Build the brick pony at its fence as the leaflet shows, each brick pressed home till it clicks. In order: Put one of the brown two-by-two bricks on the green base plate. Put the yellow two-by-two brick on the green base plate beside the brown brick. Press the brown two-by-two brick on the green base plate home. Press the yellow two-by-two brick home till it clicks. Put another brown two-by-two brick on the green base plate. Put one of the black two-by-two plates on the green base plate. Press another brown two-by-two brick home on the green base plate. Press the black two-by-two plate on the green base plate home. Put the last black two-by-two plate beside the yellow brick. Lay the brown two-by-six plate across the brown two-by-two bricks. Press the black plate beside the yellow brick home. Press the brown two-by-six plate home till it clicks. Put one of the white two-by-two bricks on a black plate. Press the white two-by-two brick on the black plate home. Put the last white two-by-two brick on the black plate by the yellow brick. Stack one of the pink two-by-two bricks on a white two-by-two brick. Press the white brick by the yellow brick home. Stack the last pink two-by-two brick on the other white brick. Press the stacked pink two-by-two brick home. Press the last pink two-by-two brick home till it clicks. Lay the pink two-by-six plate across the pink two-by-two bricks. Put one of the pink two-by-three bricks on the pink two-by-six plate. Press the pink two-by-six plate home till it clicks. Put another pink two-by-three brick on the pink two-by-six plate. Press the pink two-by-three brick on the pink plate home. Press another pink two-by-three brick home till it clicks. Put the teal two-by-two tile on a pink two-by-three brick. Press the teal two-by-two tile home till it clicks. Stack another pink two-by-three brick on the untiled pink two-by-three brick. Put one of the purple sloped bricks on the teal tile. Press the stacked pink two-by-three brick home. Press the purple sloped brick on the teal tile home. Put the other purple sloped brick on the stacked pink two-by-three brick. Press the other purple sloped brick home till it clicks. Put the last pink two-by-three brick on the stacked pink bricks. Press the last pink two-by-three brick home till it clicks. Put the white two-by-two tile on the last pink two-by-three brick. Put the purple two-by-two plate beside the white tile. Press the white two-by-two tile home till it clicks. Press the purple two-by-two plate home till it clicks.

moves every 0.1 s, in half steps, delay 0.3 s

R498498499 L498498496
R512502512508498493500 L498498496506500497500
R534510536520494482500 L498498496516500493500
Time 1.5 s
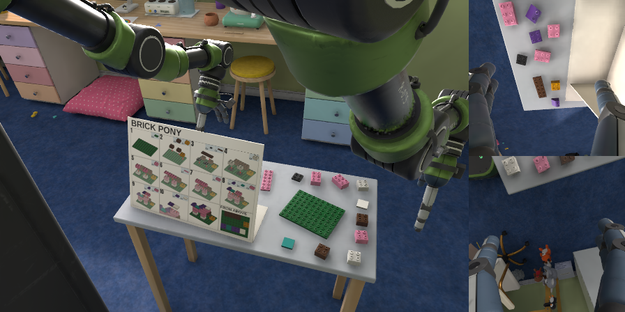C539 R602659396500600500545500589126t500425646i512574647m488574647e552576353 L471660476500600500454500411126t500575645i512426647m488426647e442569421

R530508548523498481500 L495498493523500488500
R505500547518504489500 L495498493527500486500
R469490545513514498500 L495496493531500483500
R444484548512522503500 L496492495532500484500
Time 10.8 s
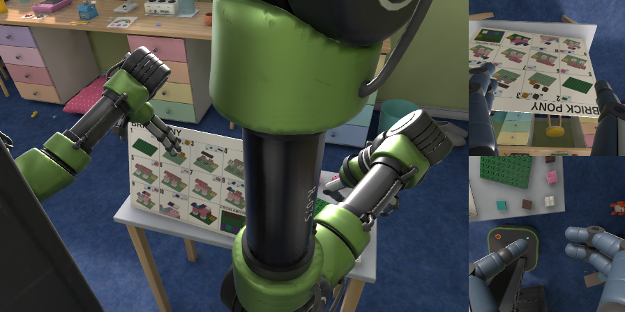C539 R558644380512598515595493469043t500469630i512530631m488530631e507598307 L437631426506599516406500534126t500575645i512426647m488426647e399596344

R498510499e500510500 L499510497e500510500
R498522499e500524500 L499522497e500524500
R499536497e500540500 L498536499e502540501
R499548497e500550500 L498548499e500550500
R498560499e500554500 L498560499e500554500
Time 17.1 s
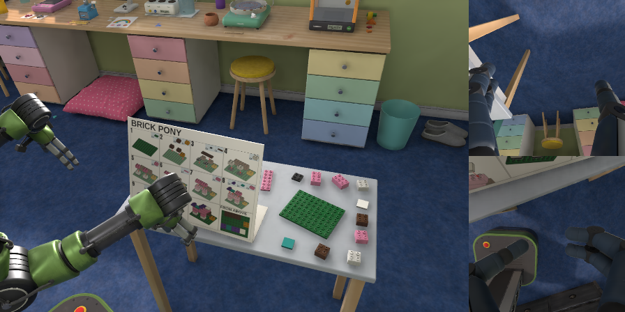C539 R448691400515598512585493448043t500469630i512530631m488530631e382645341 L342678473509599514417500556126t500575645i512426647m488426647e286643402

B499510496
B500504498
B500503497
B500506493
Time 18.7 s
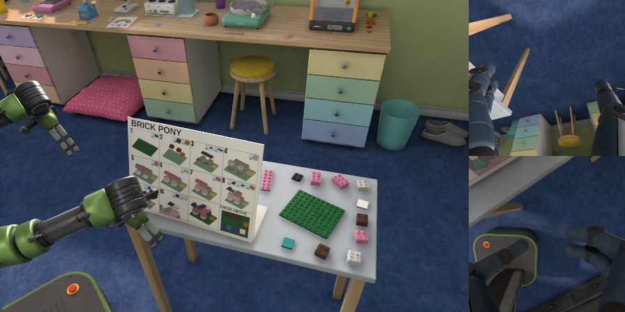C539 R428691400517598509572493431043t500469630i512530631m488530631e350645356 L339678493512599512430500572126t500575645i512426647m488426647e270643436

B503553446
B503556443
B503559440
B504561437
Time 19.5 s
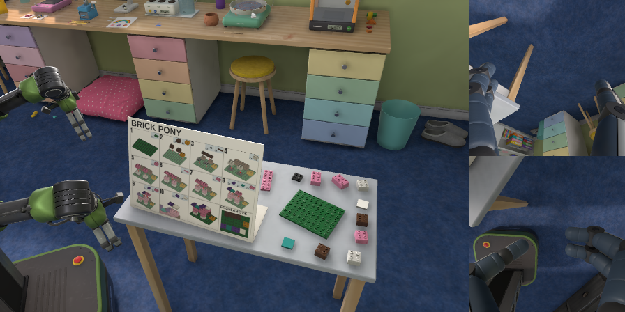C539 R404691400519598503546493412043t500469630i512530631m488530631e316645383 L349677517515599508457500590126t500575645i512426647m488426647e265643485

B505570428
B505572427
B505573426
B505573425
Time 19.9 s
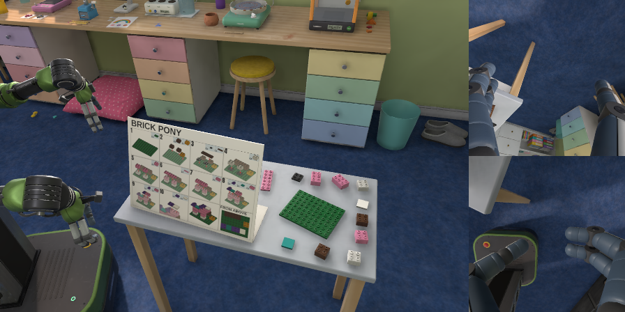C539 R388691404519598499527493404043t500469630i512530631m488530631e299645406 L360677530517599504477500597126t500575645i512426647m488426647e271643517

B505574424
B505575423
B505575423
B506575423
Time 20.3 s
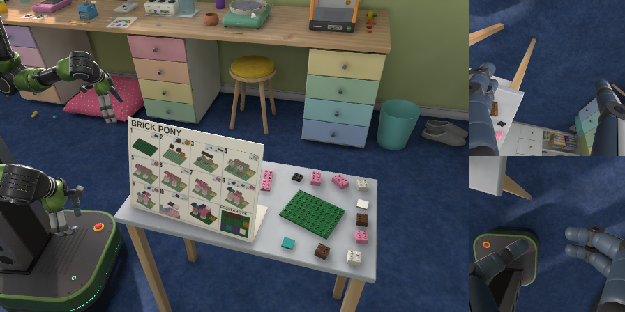C539 R374691413518598494505493400043t500469630i512530631m488530631e287645435 L374677542517599500499500600126t500575645i512426647m488426647e284643548

B506575423
B505575424
B505574424
B505573425
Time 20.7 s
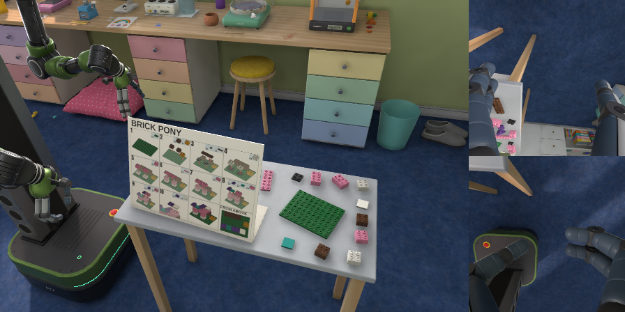C539 R360691424517598490481493402043t500469630i512530631m488530631e281645466 L390677550517599496523500597126t500575645i512426647m488426647e305643577

B505572426
B505571428
B505569429
B504568430
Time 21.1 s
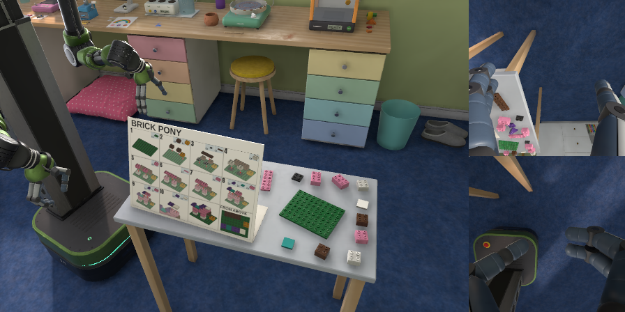C539 R350691439514598487459493409043t500469630i512530631m488530631e283645498 L409677554515599493544500590126t500575645i512426647m488426647e332643600

B504566432
B504564435
B503562437
B503559439
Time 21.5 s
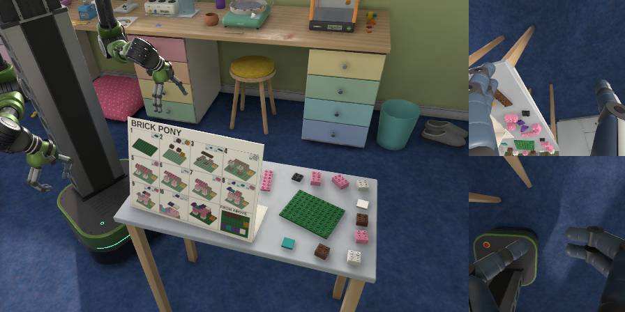C539 R345691454510598484440493420043t500469630i512530631m488530631e291645526 L426678554513599489563500578126t500575645i512426647m488426647e362643615

B503557442
B503554445
B503551447
B502548450
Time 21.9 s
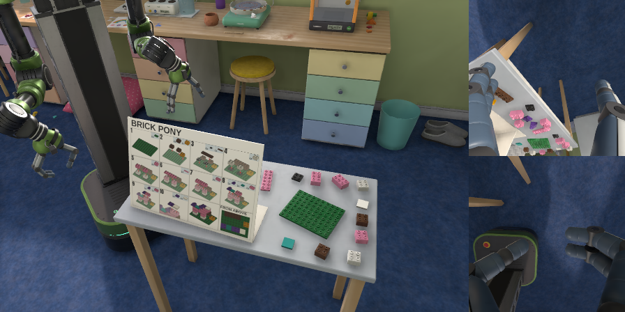C539 R342691468507598482426493433043t500469630i512530631m488530631e304645549 L442678550511599487577500564126t500575645i512426647m488426647e390643623

B502546454
B502542457
B501539460
B501535464
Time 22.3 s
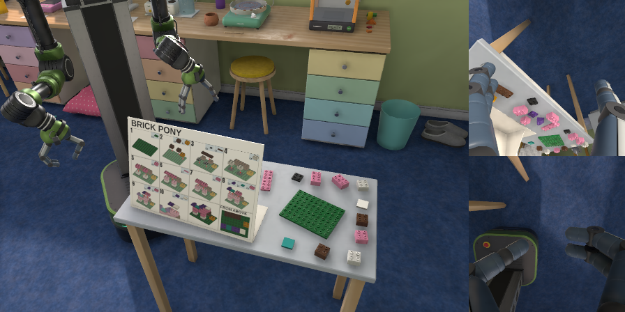C539 R342691480504598481416493446043t500469630i512530631m488530631e318645567 L454678545509599485586500551126t500575645i512426647m488426647e415643626

B501531468
B501528472
B500524475
B500520479
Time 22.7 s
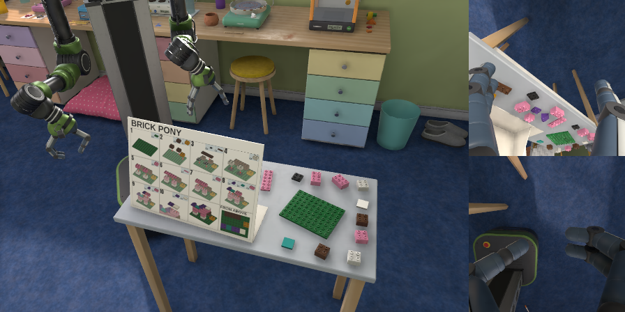C539 R344691490502598481410493457043t500469630i512530631m488530631e330645578 L462678540507599485592500540126t500575645i512426647m488426647e433643625

B500516483
B500513488
B500509492
B500504495
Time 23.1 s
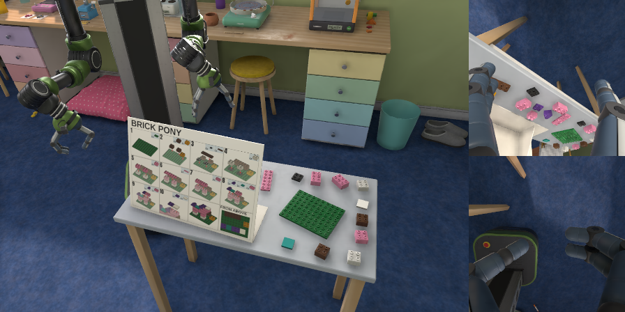C539 R345691495500598481407493464043t500469630i512530631m488530631e338645585 L467678536506599484594500533126t500575645i512426647m488426647e445643623

B501502498
B501504499
B501509498
B502515496
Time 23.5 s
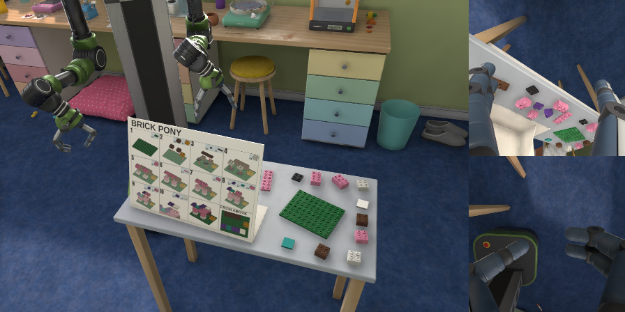C539 R346691497500598481406493466043t500469630i512530631m488530631e341645587 L469678535505599484595500530126t500575645i512426647m488426647e449643622

B503521494
B504525493
B504530491
B505534490
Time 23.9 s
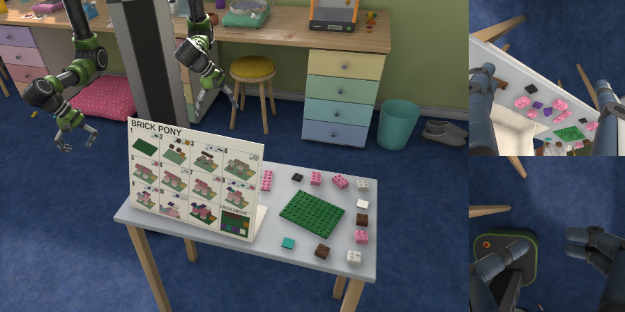C539 R348691497500598481406494467043t500469630i512530631m488530631e345645587 L471677534506599484596499529126t500575645i512426647m488426647e453643622

B506538489
B506543488
B507547486
B508551485
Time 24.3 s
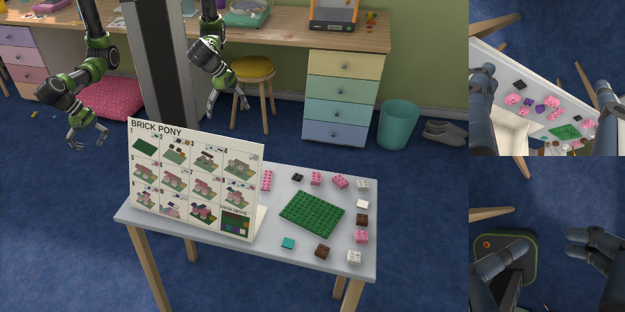C539 R358691499499598481405493469043t500469630i512530631m488530631e357645589 L483678533505599484596500527126t500575645i512426647m488426647e466643621

B508554484
B508558483
B509561482
B510564482
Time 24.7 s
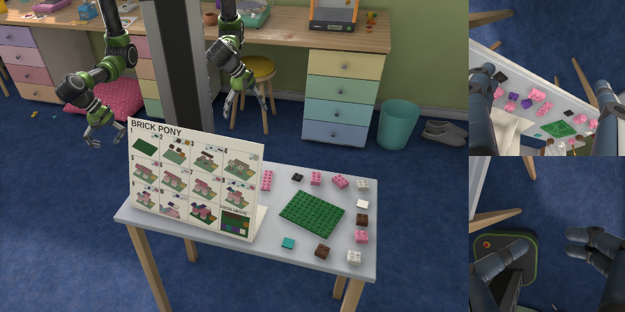C539 R374691501498598481404493473043t500469630i512530631m488530631e376645591 L500677530504599483597500523126t500575645i512426647m488426647e487643618

B510566481
B511568480
B511569479
B511571479
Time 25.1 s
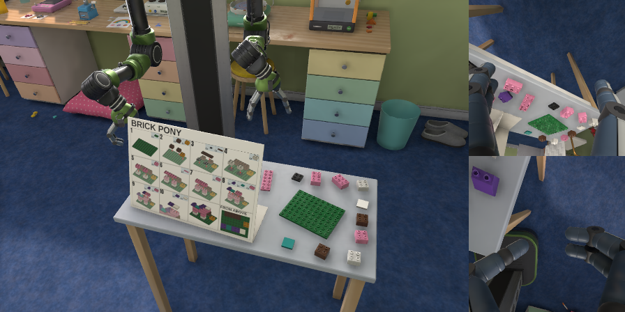C539 R395691503497598481403493479043t500469630i512530631m488530631e402645592 L522677525503599483598500518126t500575645i512426647m488426647e514643614

B511572479
B512573479
B512574479
B511574479
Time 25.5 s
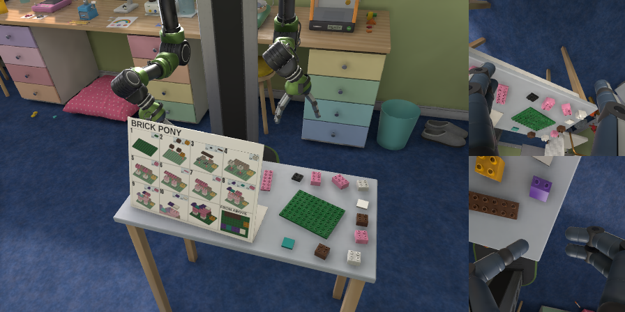C539 R419691503496598481401493485043t500469630i512530631m488530631e432645592 L547678517502599483599500511126t500575645i512426647m488426647e544643607

B511573479
B511572479
B511571479
B511570479
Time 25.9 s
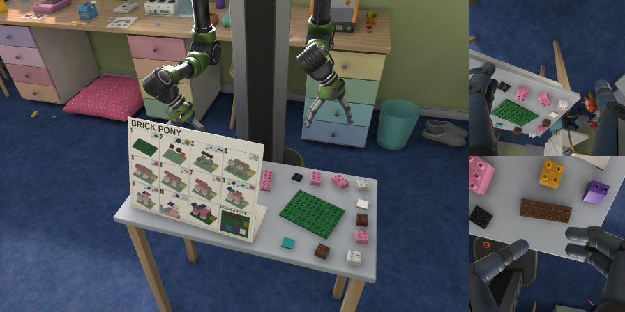C539 R444691502495598482401493491043t500469630i512530631m488530631e463645590 L573678507501599483600500505126t500575645i512426647m488426647e576643597

B511569480
B511566481
B510564481
B509561482
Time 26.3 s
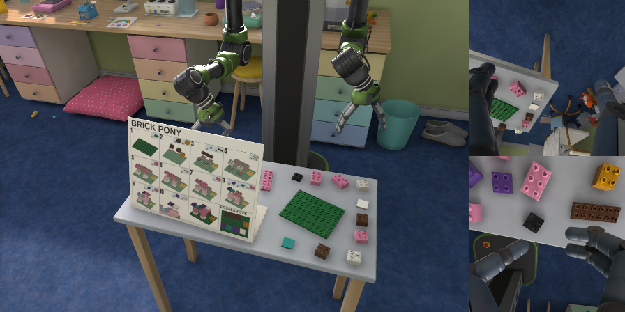C539 R469691500494598482400493498043t500469630i512530631m488530631e493645586 L598678497500599483600500499126t500575645i512426647m488426647e607643586

B509558483
B508555484
B508552485
B507548486
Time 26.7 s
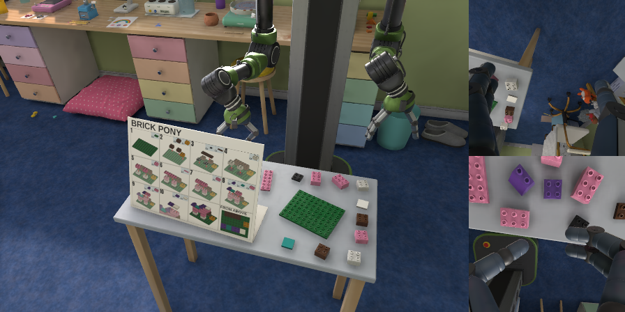C539 R491691496493598482400493503043t500469630i512530631m488530631e520645581 L620678485499599483600500493126t500575645i512426647m488426647e633643574

B507543487
B506539488
B505535490
B504531491
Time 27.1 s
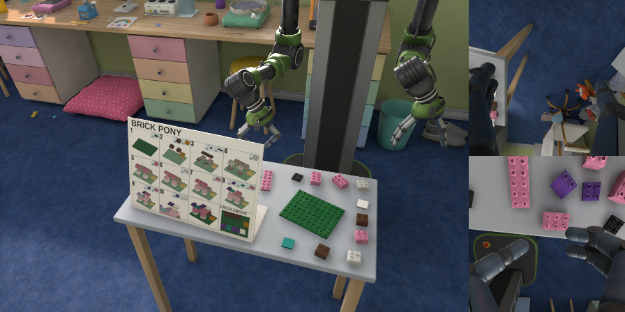C539 R509691492492598483401493508043t500469630i512530631m488530631e541645575 L637678475498599483599500488126t500575645i512426647m488426647e655643563

B504526493
B503521494
B502515495
B501510497
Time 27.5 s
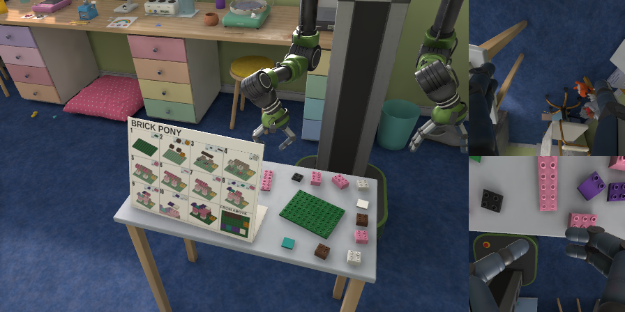C539 R521691489491598483401493511043t500469630i512530631m488530631e556645571 L648678468498599483599500485126t500575645i512426647m488426647e669643556

B501506499
B504502499
B515500500
B529500500
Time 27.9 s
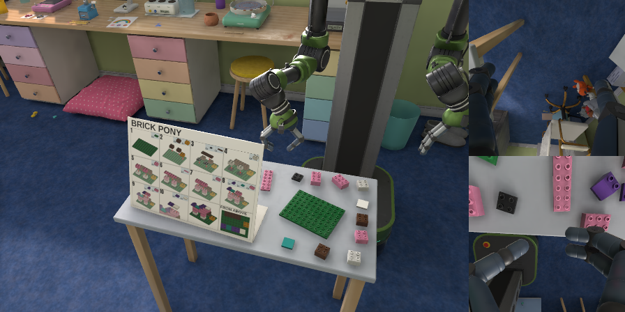C539 R526691487491598483401493513043t500469630i512530631m488530631e563645569 L653678465497599483599500484126t500575645i512426647m488426647e675643552

B541500500
B545500500
B542500500
B532500500
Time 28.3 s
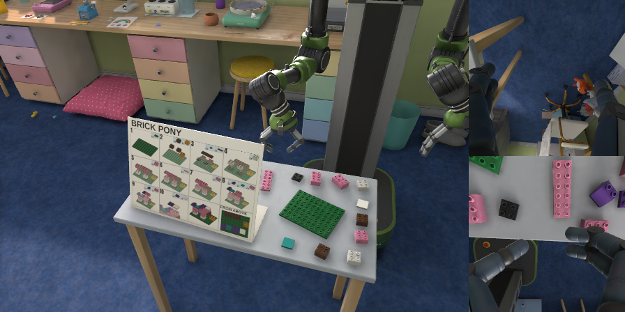C539 R525690482491598482401493513043t500469630i512530631m488530631e561645563 L652677460497598482599500483126t500575645i512426647m488426647e674643546

B517500500
hold
hold
hold
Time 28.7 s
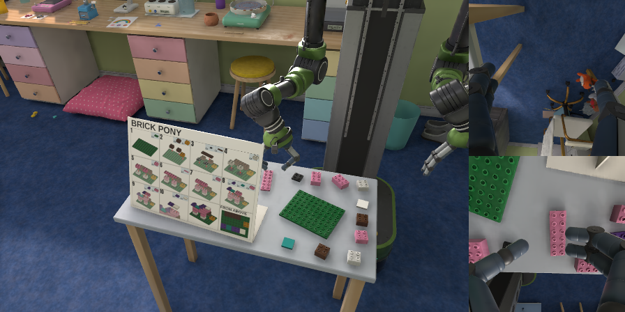C539 R519692463491598484401493513043t500469630i512530631m488530631e556645546 L646678440498599484599500483126t500575645i512426647m488426647e669643529

hold
hold
hold
hold
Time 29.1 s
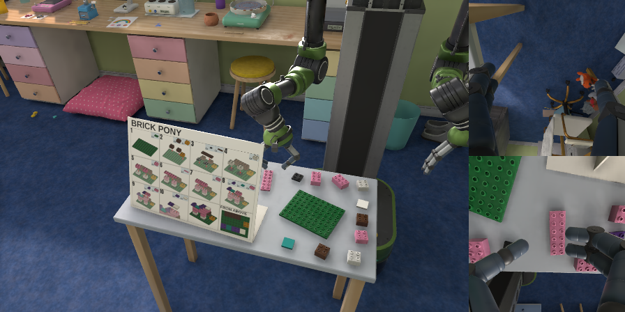C539 R520690464491598483401493513043t500469630i512530631m488530631e556645545 L647677442497598483599500483126t500575645i512426647m488426647e669642528

hold
hold
hold
hold
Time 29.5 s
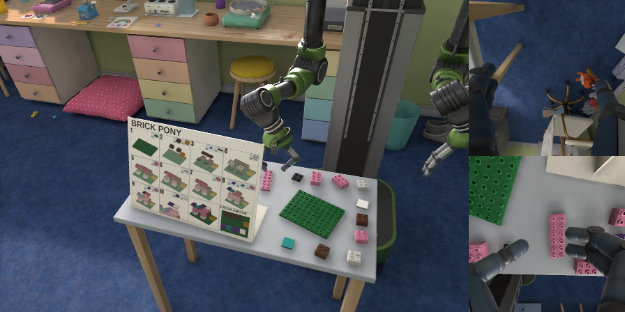C539 R519691463491598483401493513043t500469630i512530631m488530631e556645545 L646678440498599483599500483126t500575645i512426647m488426647e668643528

hold
R499498502 L497500501500502500500t500499500i500501500m500501500
R491498504494494503500 L484502495500510500500t500491500i500509500m500509500
R480498507485486510500 L469504486500520500500t500488500i500512500m500512500
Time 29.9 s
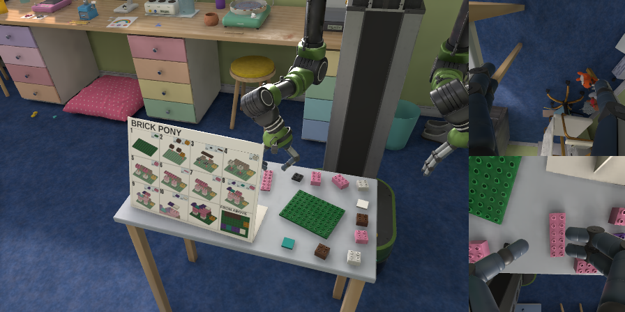C539 R519691463491598483401493513043t500469630i512530631m488530631e556645545 L646678441497599483599500483126t500575645i512426647m488426647e669643528

R466498510477474519500 L447506476503532499500t500489500i500511500m500511500
R456498511471466529500 L427510467503542499500t500489500i500511500m500511500
R452496511472460537500 L414510461505550499500t500489500i500511500m500511500
R453496512476456541500 L408512460505554499500t500489500i500511500m500511500
